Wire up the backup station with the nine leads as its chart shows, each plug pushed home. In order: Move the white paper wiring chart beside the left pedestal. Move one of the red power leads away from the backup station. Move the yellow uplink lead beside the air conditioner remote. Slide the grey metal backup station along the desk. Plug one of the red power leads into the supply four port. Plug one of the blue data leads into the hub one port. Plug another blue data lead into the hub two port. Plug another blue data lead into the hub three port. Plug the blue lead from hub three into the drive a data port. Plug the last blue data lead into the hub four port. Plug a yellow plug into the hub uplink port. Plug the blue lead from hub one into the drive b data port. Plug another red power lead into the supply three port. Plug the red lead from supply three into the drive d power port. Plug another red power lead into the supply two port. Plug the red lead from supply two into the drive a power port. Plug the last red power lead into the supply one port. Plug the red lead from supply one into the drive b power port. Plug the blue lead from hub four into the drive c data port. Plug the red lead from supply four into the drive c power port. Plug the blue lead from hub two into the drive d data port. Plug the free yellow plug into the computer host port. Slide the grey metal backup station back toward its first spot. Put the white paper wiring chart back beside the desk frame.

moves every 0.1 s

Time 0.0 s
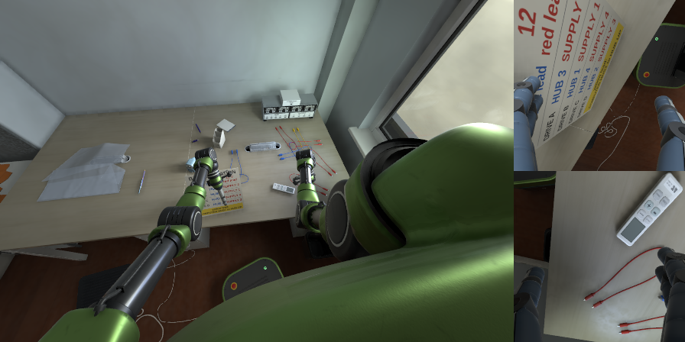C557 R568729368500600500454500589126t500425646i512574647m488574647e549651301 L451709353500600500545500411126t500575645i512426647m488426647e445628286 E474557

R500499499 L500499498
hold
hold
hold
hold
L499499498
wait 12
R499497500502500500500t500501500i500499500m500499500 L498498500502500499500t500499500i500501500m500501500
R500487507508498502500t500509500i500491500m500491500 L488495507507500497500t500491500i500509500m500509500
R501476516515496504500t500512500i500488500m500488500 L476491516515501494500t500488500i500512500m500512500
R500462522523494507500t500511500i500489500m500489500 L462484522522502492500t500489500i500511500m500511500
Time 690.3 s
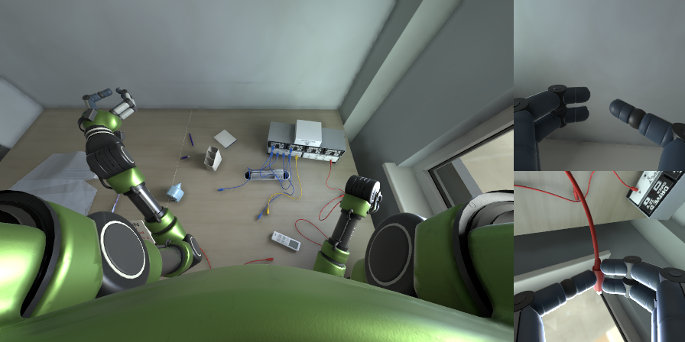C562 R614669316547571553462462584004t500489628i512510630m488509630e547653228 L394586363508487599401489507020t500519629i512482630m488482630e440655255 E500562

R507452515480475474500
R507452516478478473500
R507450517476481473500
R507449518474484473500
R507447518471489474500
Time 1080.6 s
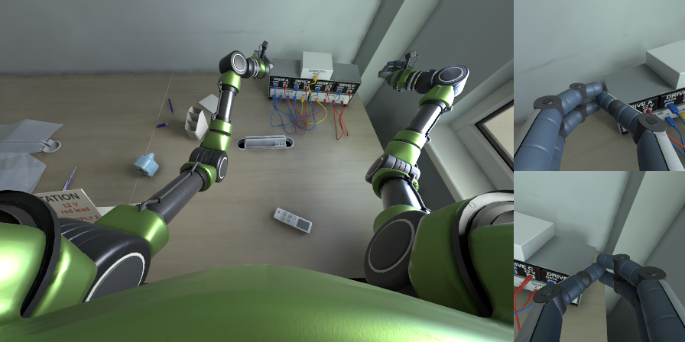C562 R633606428503525597594468505000t500496644i512506646m488505646e601616308 L507607444521525595590533471000t500504644i512494646m488495647e462619318 E500562

R499474499e500474501 L499475499t500498499e500474501
R499475499e500474501 L499476499e500475501
R499475499e500475501 L499476499t500498500e500475501
R499475499e500475501 L499475498t500498500e500475501
R498475499e500475501 L499475498e500475501
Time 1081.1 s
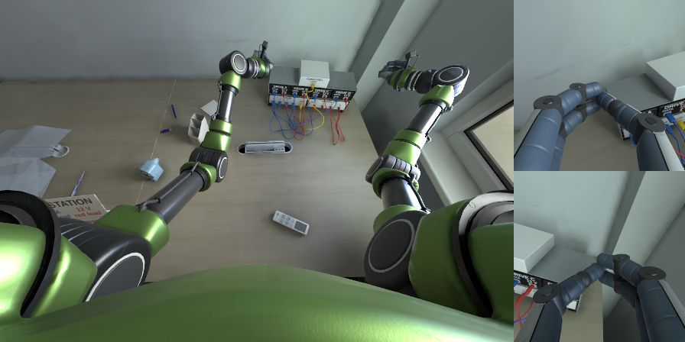C562 R633606428503525597594468505000t500496644i512506646m488505646e601616308 L507607444521525595590533471000t500504645i512494646m488495647e462619318 E500562

R498475498e500475501 L499475498i500501499e500474501
R498473498e500474501 L499474499e500473502
R499473498e500473501 L499474499e500473502
R499474499e500473501 L499474499e500473501
R499474499e500473502 L499474499e500473501
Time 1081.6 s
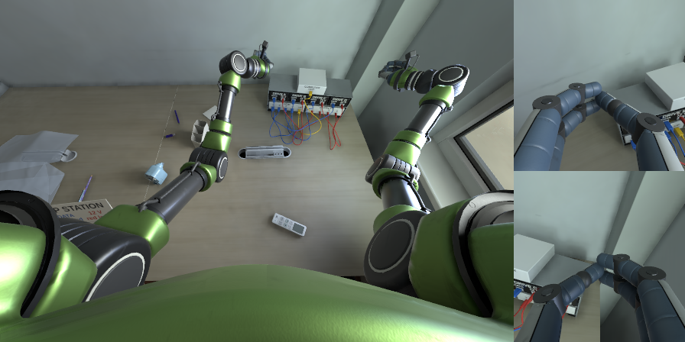C562 R633606428503525597594468505000t500496644i512506646m488505646e601615308 L507607444521525595590533471000t500504645i512494646m488495647e462618317 E500562

R499474499e500473502 L499475499e500474501
R499475499e500474501 L499475498e500474501
R499475499e500474501 L498475498e500474501
R499474498e500474501 L498474498e500473501
R499473498e500473501 L499473499e500473502
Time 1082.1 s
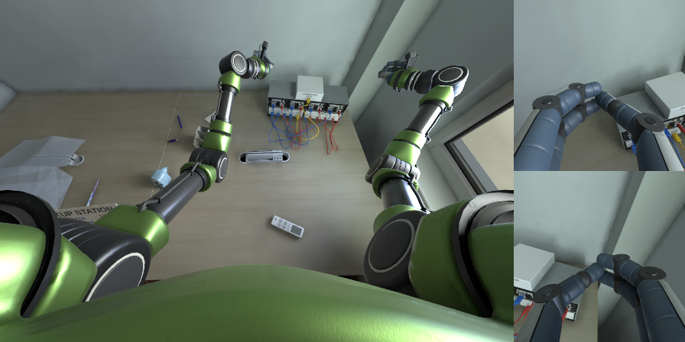C562 R633606428503525597594468505000t500496644i512506646m488505646e601616308 L507607444521525595590533471000t500504645i512494646m488495647e462619317 E500562

R498473498e500473502 L499474499e501473502
R498474499e500473502 L499475499e500473502
R498474499e500473502 L499474499e500473501
R499474499e500473502 L499474498e500473501
R499474498e500473501 L499474498e500473501
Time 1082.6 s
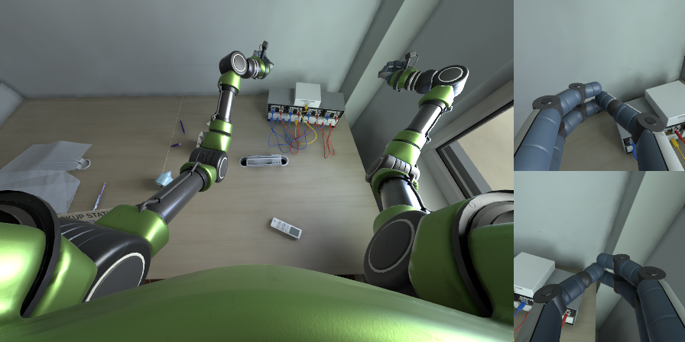C562 R633606428503525597594468505000t500496644i512506646m488505646e601616308 L507607444521525595590533471000t500504645i512494646m488495647e462619317 E500562

R499473498e500472502 L499473498e500473501
R499473498e500473502 L498474499e500473502
R499474499e500474502 L498474499e500474502
R498475499e500475502 L498476499e500475502
R498477499e500475501 L499477498e500475501
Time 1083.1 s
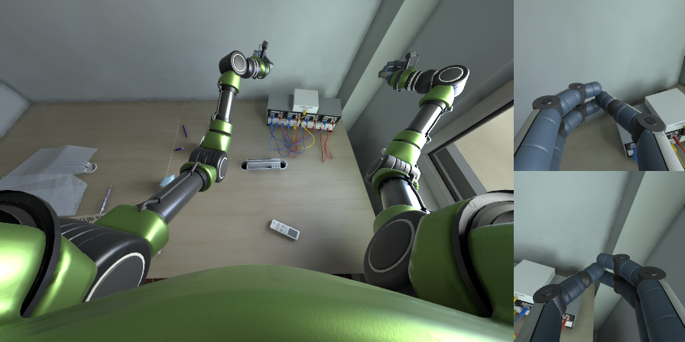C562 R633606428503525597594468505000t500496644i512506646m488505646e601616308 L507607444521525595590533471000t500504645i512494646m488495647e462619317 E500562

R498480499e499475500 L499481498e500476500
R499484498e499479500 L499484498e500479500
R499488498e500485501 L499489498e500485501
R499492498e500491501 L499492499e500491502
L499496499
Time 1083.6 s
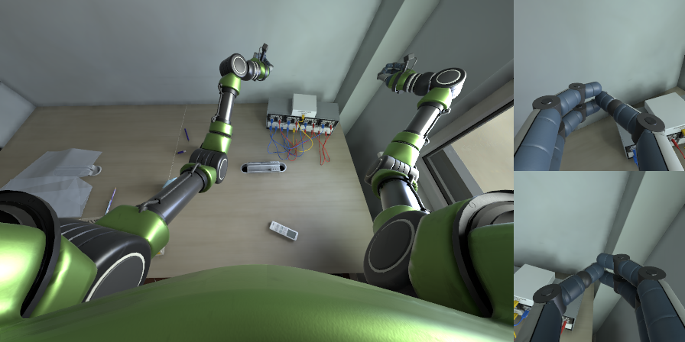C562 R633608428503525597594468505000t500496644i512506646m488505646e600617308 L507609444521525595590533471000t500504645i512494646m488495647e462620317 E500562

hold
hold
hold
hold
hold
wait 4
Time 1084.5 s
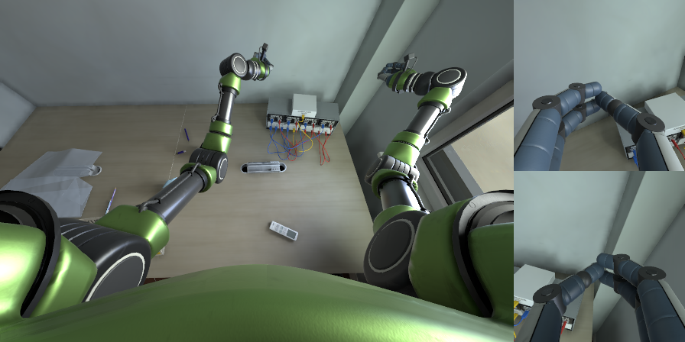C562 R633608428503525597594468505000t500496644i512506646m488505646e600617308 L507608444521525595590533471000t500504645i512494646m488495647e461620317 E500562

hold
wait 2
L488500496505500506500
L476502493510499514500
L463504489515499522500
L455505485517499526500
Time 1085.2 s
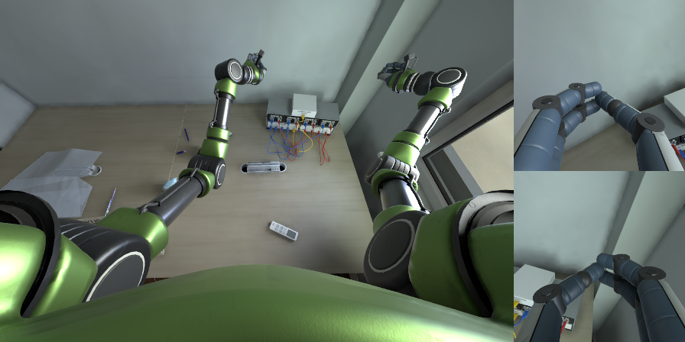C562 R633608428503525597594468505000t500496644i512506646m488505646e600617308 L498609441516516597582553477000t500504645i512494646m488495647e459624314 E500562

L449504481519498530500
L445503477519498532500
L443500474519498534500
L441499471518498535500
L441497467517497536500
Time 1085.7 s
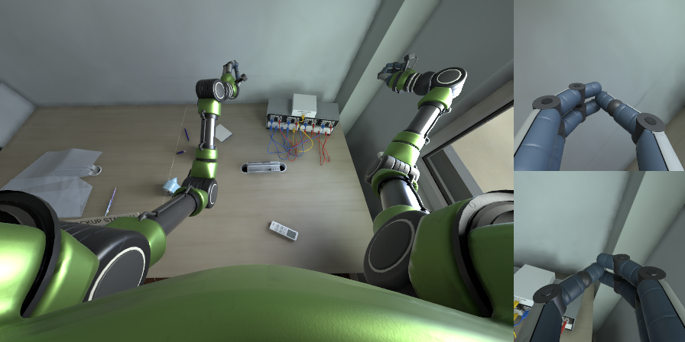C562 R633608428503525597594468505000t500496644i512506646m488505646e601616308 L473610431512495599544590500000t500504645i512494646m488495647e452637301 E500562

L440496464516497536500
L440494461515497537500
L440493459514496537500
L440491456512496538500
L441490454511496538500
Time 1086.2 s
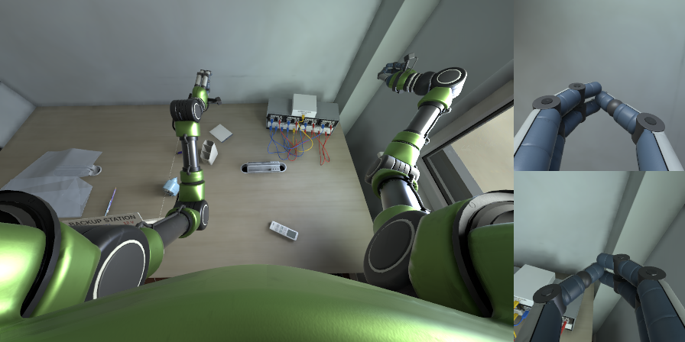C562 R633608428503525597594468505000t500496644i512506646m488505646e601616308 L447607412515482597486597521000t500504645i512494646m488495647e445647284 E500562

L442489453510495538500
L443488452509495538500
L444486451508494539500
L446484451507494539500
L448483451506493539500
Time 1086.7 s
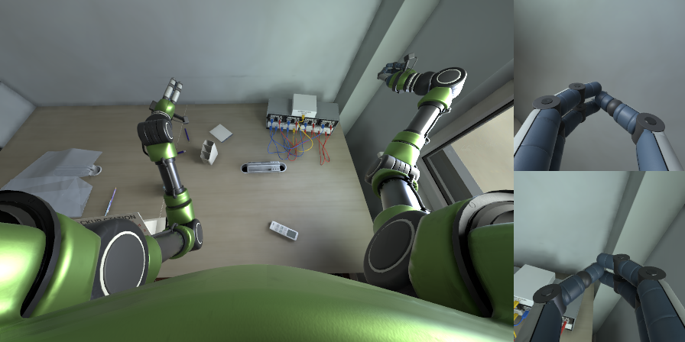C562 R633608428503525597594468505000t500496644i512506646m488505646e601616308 L423601391520481596432568527000t500504645i512494646m488495647e440653268 E500562

L448482451506492538500
L449480452505491538500
L451478453505490538500
L454477455504489536500
L457477457504488533500
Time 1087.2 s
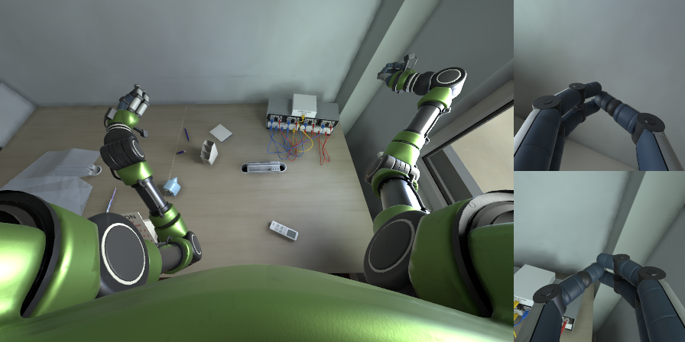C562 R633608428503525597594468505000t500496644i512506646m488505646e601616308 L401592370516486598403516518000t500504645i512494646m488495647e440655257 E500562

R499499499 L463478462504489529500
L469481469504490524500
L480488480503493515500
hold
hold
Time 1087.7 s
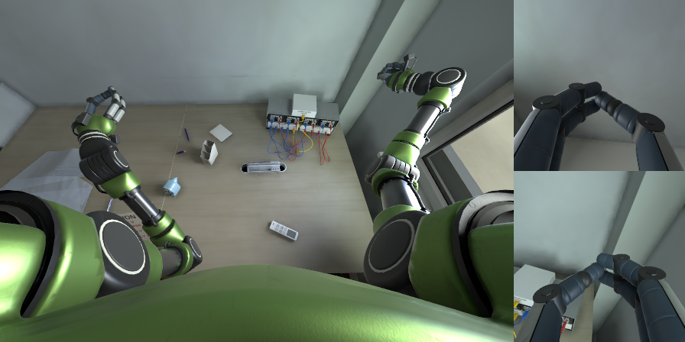C562 R633608428503525597594468505000t500496644i512506646m488505646e601616309 L391586360508487599401489507000t500504645i512494646m488495647e440655253 E500562

hold
hold
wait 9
R499499498501500499500
R501500496503500492500
R502501494506500484500
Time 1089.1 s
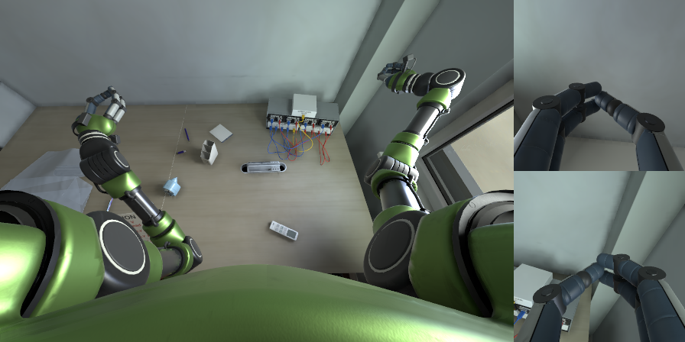C562 R634608428504523597593462505000t500497644i512506646m488505646e601617308 L391586360508486599401489507000t500504645i512494646m488495647e440655252 E500562

R503501492509500476500
R502500489511499471500
R501499486511499467500
R499497483511499464500
R497495482511499463500
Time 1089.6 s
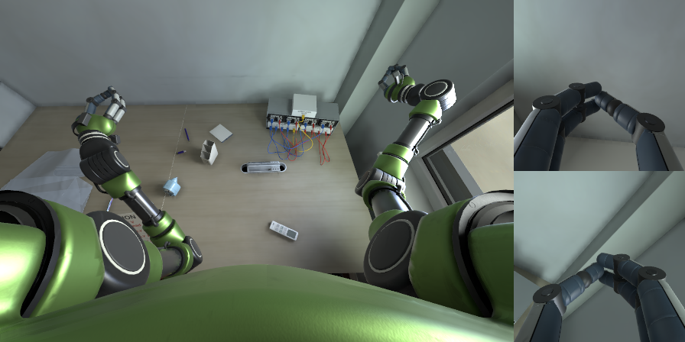C562 R635608422509502600564423496000t500497644i512506646m488505646e596626302 L391586360508486599401489507000t500504645i512494646m488495647e440655252 E500562

R494494480510498462500
R492493478509498462500
R491492476509498461500
R489491475508498461500
R487491473507499461500
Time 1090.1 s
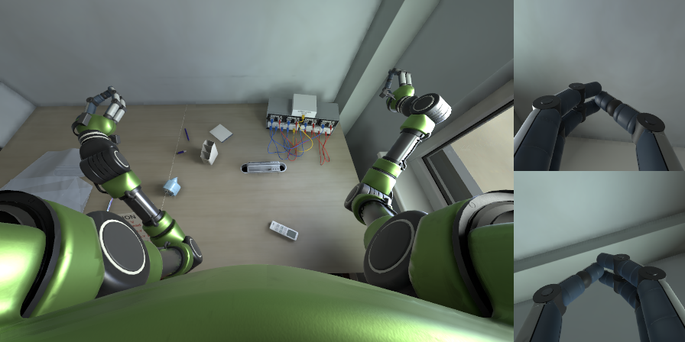C562 R632604414502485599515402485000t500497644i512506646m488505646e590636293 L391586360508486599401489507000t500504645i512494646m488495647e440655253 E500562

R485490472506499461500
R484490470506500461500
R484489468505500461500
R483489467504501461500
R483489465504502461500
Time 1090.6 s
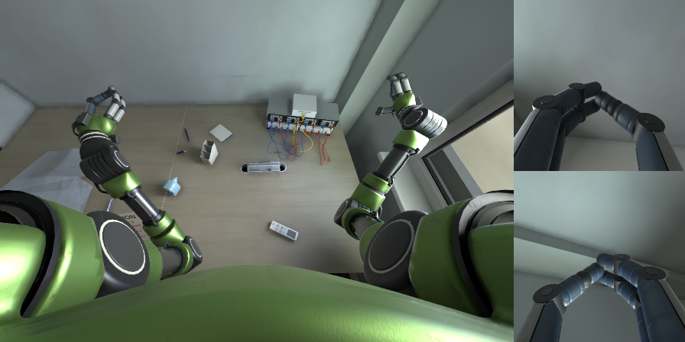C562 R624600399489480597451416477000t500497644i512506646m488505646e582644283 L391586360508486599401489507000t500504645i512494646m488495647e440655253 E500562

R482489464503503461500
R481487462503504461500
R481486460503505461500
R481485457503506461500
R481484456503507462500
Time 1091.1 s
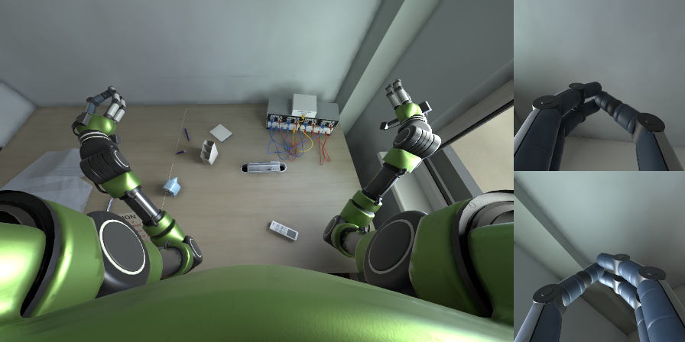C562 R616594381484484597410461479000t500497644i512506646m488505646e573651270 L391586360508486599401489507000t500504645i512494646m488495647e441655253 E500562

R481482456503507464500
R481482457503508466500
R483482460502508470500
R485485466502507476500
R491490478502504485500 L500499499
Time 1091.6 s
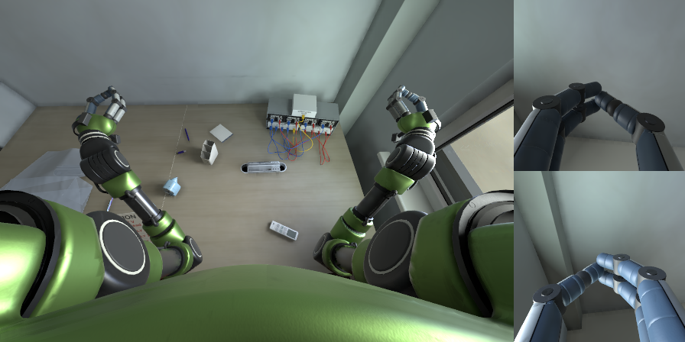C562 R609587364489487599401508490000t500497644i512506646m488505646e563655257 L391586360508486599401489507000t500504645i512494646m488495647e441655253 E500562

R496495490
hold
hold
R500500499500500500500
hold
hold
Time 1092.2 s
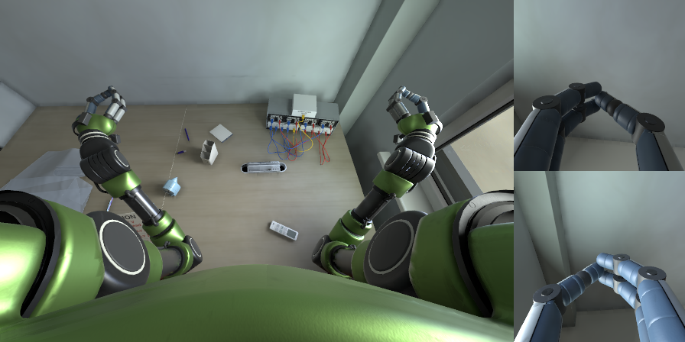C562 R608586363489487599401511491000t500497644i512506646m488505646e562655255 L391586360508486599401489507000t500504645i512494646m488495647e440655253 E500562

hold
hold
R500498499 L500498499
R500493499e500493500 L500493499e500493500
R500485499e500485500 L500485498e500485500
R500476498e501478501 L500476498e499478501
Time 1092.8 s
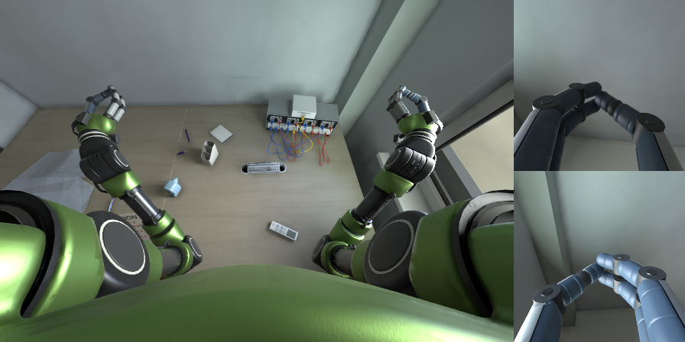C562 R608586363489487599401511491000t500497644i512506646m488505646e562655255 L391586360508486599401489507000t500504645i512494646m488495647e440655253 E500562

R500470498e503475504 L500470498e497475504
R500469498e503475504 L500470498e497475504
R500473499e501475502 L500473499e499475502
R500476499e500475500 L500476499e500475500
R500476499e499475499 L500476499e500475500
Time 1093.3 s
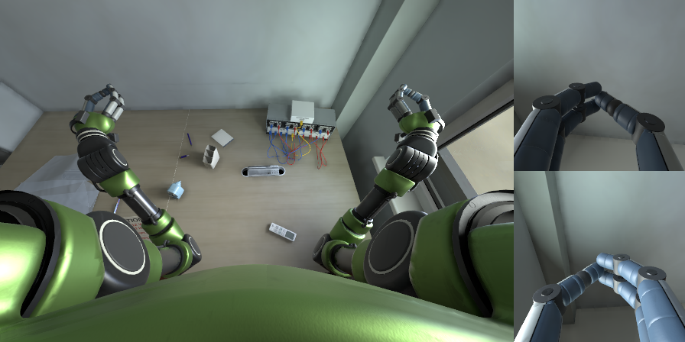C562 R608585363489487599401511491000t500497644i512506646m488505646e563656256 L391585360508486599401489507000t500504645i512494646m488495647e440656254 E500562

R500475498e500475500 L500475498e500475500
R500478498e498476498 L500478498e501476498
R500485498e497480496 L500485498e503480496
hold
hold
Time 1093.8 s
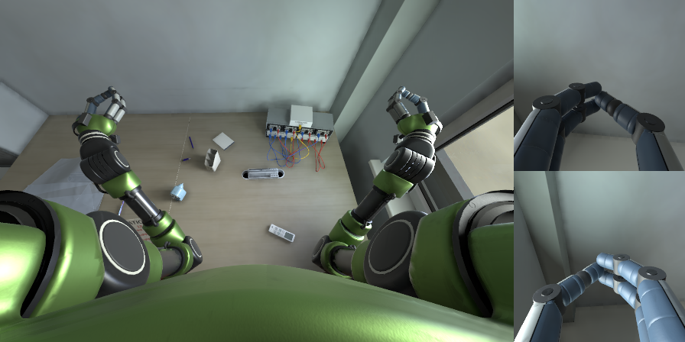C562 R608586363489487599401511491000t500497644i512506646m488505646e562655255 L391586360508486599401489507000t500504645i512494646m488495647e441655253 E500562

hold
hold
hold
hold
hold
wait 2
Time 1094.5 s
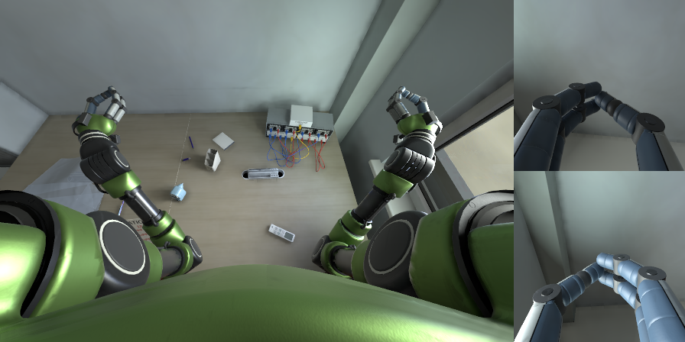C562 R608586363489487599401511491000t500497644i512506646m488505646e562655255 L391586360508486599401489507000t500504645i512494646m488495647e441655253 E500562

B497500497
B485501487
B472503475
B465504469
B469504472
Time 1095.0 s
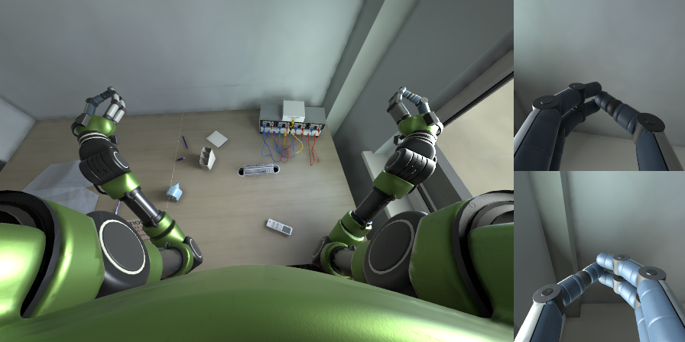C562 R608586361489487599401511491000t500497644i512506646m488505646e561655251 L391586359508486599401489507000t500504645i512494646m488495647e441655250 E500562

B481502484
L498502506499500500500
hold
hold
hold
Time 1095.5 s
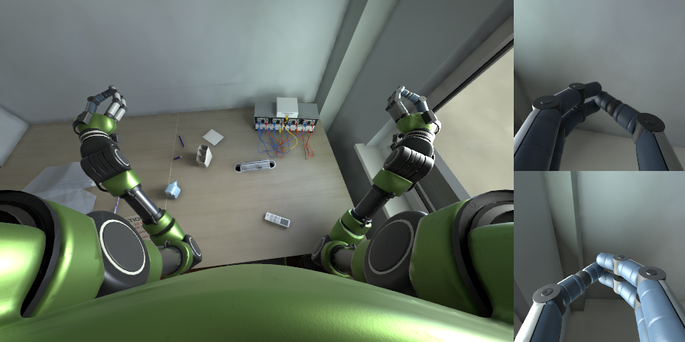C562 R608587363489487599401511491000t500497644i512506646m488505646e562655254 L391587361508487599401489507000t500504645i512494646m488495647e440655253 E500562

hold
hold
hold
hold
hold
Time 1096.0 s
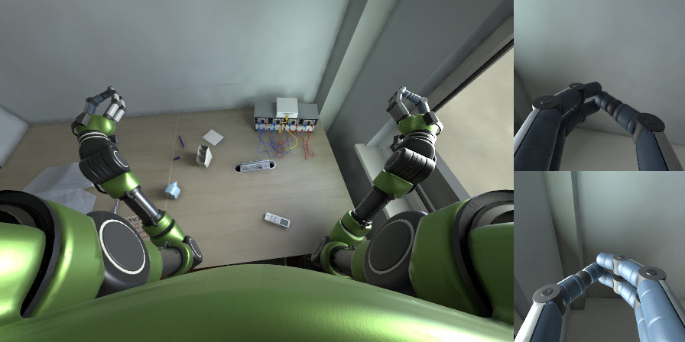C561 R608586362489486598401511491000t500497644i512506646m488505646e561655256 L391586360508486599401489507000t500504645i512494646m488495647e440655254 E500562

hold
hold
hold
hold
hold
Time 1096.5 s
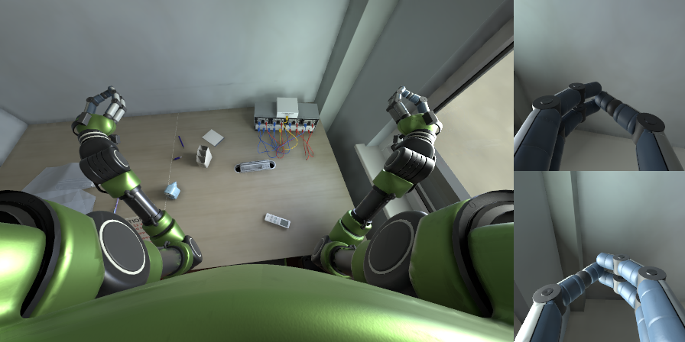C562 R608586362489487599401511491000t500497644i512506646m488505646e562655254 L391586360508487599401489507000t500504645i512494646m488495647e440655253 E500562

E503500
E520498
E550493
E584488
E612484
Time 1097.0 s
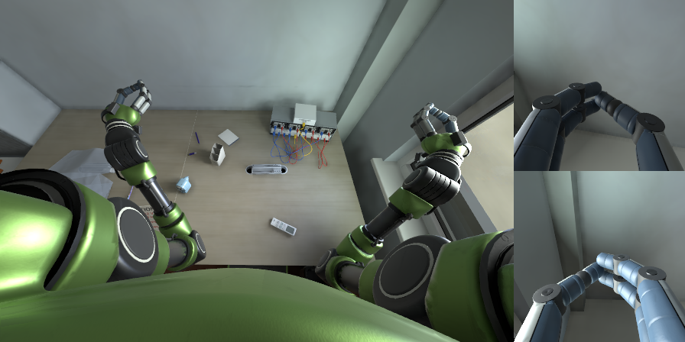C560 R629587342507487599401511508000t500497644i512506646m488505646e564656243 L415587377525487596404489524000t500504645i512494646m488495647e445656263 E510561

E627482
E627482
E611485
E581489
hold
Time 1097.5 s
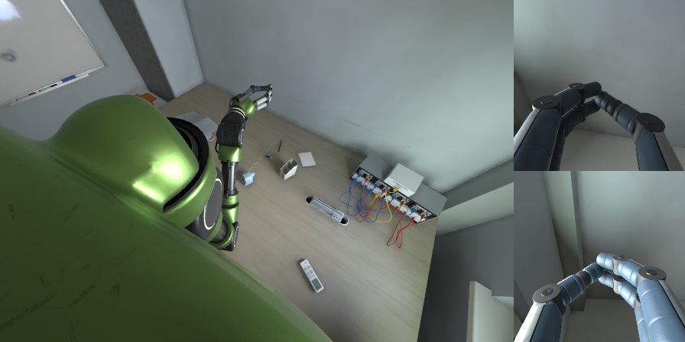C555 R668588245563487576425511565000t500497644i512506646m488505646e558657203 L516588399577487563436489576000t500504645i512494646m488495647e473657290 E546556

hold
hold
hold
hold
hold
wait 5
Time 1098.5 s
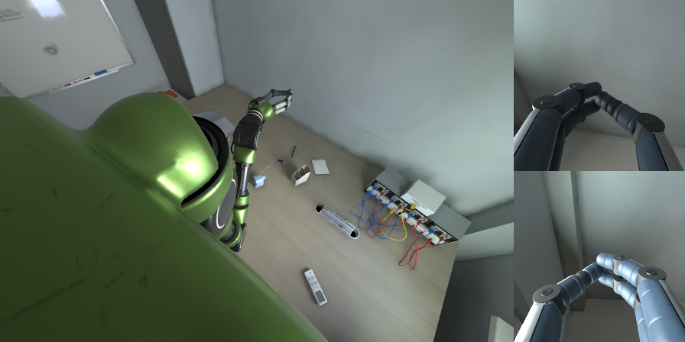C555 R668588233569487572429511570000t500497644i512506646m488505646e556657199 L527588398581487557441489580000t500504645i512494646m488495647e477657291 E550555

hold
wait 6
L492511502493497497500
L484524504485493494500t500504500i500497500m500498499
L475535506478489490500t500516501i500487501m500486500
L469539507475485487500t500518501i500486500m500481500
